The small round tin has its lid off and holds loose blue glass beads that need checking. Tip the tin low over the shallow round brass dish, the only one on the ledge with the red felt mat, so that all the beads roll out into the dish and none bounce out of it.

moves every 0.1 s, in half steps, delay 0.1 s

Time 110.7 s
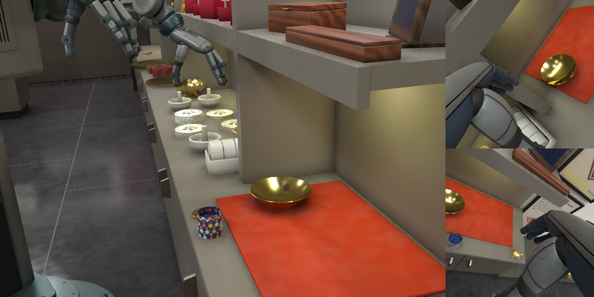C519 R450521440499600500598501480093t515490622i521603619m504605623r487605619l472601598e348445415 L482553528500600499402500520093t515510622i521397619m504395623r487394619l472398598e417431542

hold
L497506493498498500500
L495514485494496499500
L494528466488492499500
L490546446482488498500
L485558433476484497500
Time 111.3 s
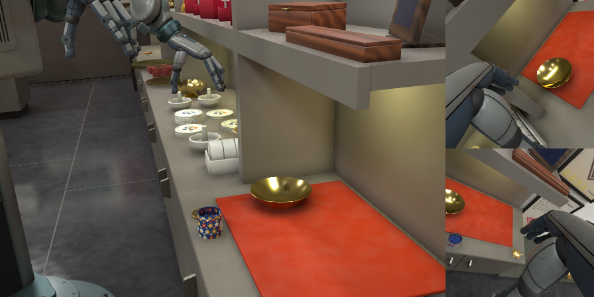C519 R450521440499600500598501480093t515490622i521603619m504605623r487605619l472601598e348445415 L481558522501600492401502515093t515510622i521397619m504395623r487394619l472398598e420432539

L481562430472482496500
L483562432470482495500
L487560433470482495500
L490560434470482495500
L493560439472482496500
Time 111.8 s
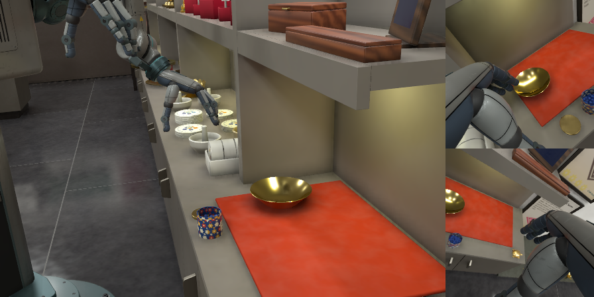C519 R450521440499600500598501480093t515490622i521603619m504605623r487605619l472601598e348445415 L477574503508594468400507497093t515510622i521397619m504395623r487394619l472398598e438445527

L496558444472480496500
L500554445470480495500
L502554447470482495500
L505554450470482495500
L506548456474484496500
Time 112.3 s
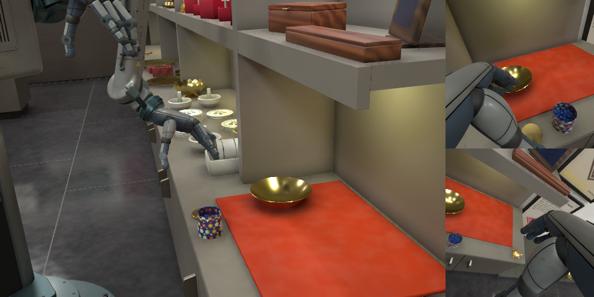C519 R450521440499600500598501480093t515490622i521603619m504605623r487605619l472601598e348445415 L477589487519582447403508476093t515510622i521397619m504395623r487394619l472398598e453468518

L507540463476486497500
L506530473482488496500
L506520483488492497500
L504510493
hold
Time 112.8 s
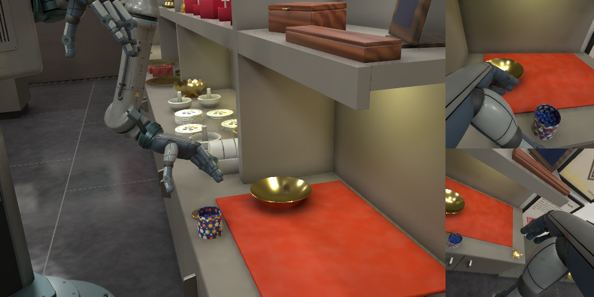C519 R450521440499600500598501480093t515490622i521603619m504605623r487605619l472601598e348445415 L480597479528571436407505465093t515510622i521397619m504395623r487394619l472398598e457484513

L500500500500500500500
hold
Lt500499500i500501500m500501500r500501500l500501500
L503504497t500488500i500511503m500512500r500512500l500508504
L504508491r500512500
L508516483t500489500m500511500r500511500
L512526474t500495500i500506502r500503500l500505502
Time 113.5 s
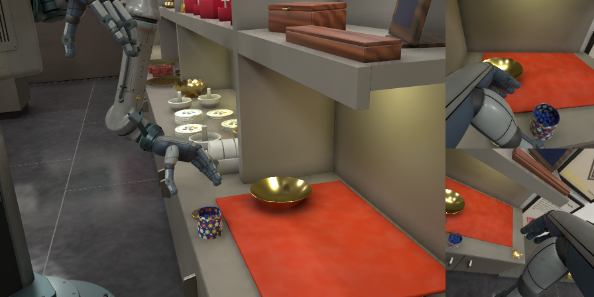C519 R450521440499600500598501480093t515490622i521603619m504605623r487605619l472601598e348445415 L480598478528571436407505465081t515501622i521405621m504404623r488404620l472405602e457486513

L516532467t500496500m500504500r500504500l500504502
L516534465t500501500i500504501m500500499l500502501
L513534468t500495500i500505501m500501500l500501501
L513530472t500498500i500501500m500501500
L511524478t500493500i500503500m500503500
